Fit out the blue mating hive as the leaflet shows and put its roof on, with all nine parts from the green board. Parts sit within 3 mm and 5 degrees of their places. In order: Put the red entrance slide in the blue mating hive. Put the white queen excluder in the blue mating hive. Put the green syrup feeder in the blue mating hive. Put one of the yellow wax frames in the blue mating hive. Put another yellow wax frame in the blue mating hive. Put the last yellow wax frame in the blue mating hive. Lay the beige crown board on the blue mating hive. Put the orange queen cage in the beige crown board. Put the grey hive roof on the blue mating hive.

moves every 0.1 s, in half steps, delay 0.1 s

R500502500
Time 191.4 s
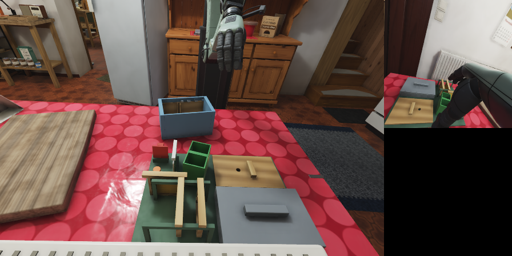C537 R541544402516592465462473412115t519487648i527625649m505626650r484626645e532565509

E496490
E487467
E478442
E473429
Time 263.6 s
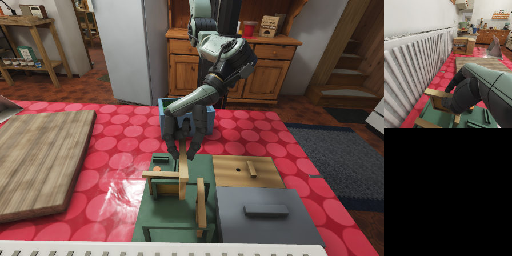C537 R501573329501583444400500498003t519541648i522572649m508554576r486552568e513531447

R514500585
R516498593502496500500
R516498603502496500500
R516498615500496498500
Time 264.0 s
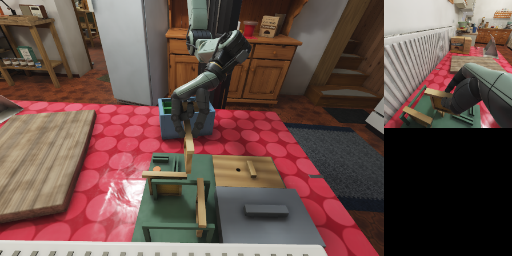C537 R504572348503583444400501495003t519541648i522572649m508554576r486552568e512543464

R518498623500496498500
R519496627502494500500
R519498629502494500500
R519498629502496498500
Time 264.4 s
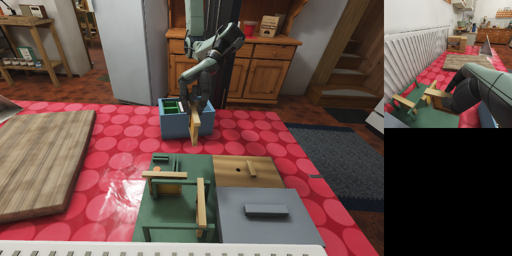C537 R508571375506583444400501492003t519541648i522572649m508554576r486552568e509553487

R517498629502496498500
R517498629502494500500
R519498629502494500500
R519498627502494498500
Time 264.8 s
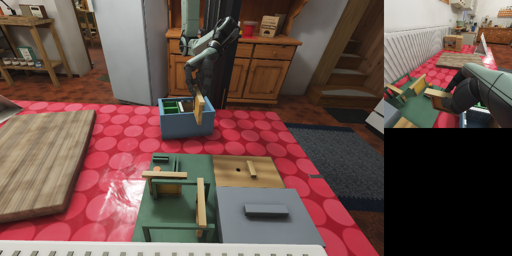C537 R512570403508583444401502488003t519541648i522572649m508554576r486552568e501557511

R518498621
R515500609502496498500
R513500589502496498500
R509502563
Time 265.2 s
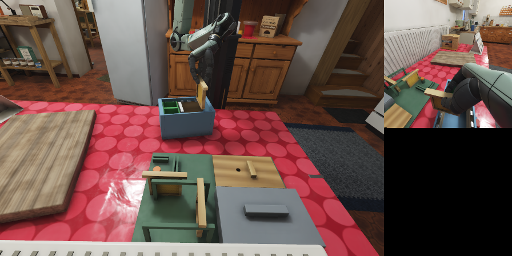C537 R515569428511582444401503485003t519541648i522572649m508554576r486552568e488555528

R506502538502498500500
R503502516t504518494
R501504504502498500500
hold
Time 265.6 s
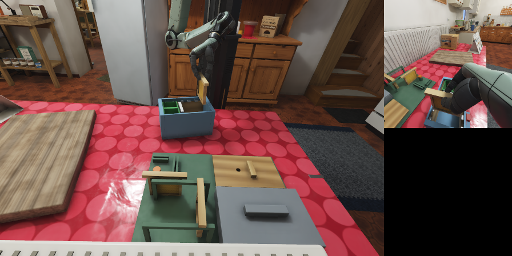C537 R516568436512583445401503484003t520541648i522572649m508554576r486552568e481553531

hold
R503506503501498504500
R505514503501496506500
R503532503501498506500
